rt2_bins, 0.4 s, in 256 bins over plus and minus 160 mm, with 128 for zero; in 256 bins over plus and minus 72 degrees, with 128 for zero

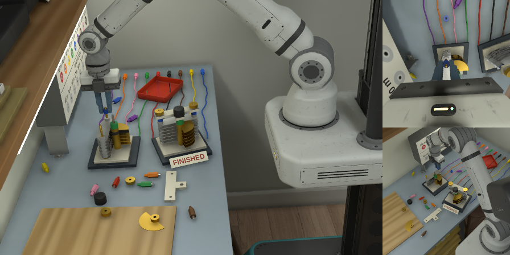R 644 -133 132, 0 0 -100, -100 4 0, 15. Base. Camera 374 1312 924, 1 -85 -52, -100 3 -6

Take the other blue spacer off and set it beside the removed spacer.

0 131 118 157 128 128 110 233 128 128 128
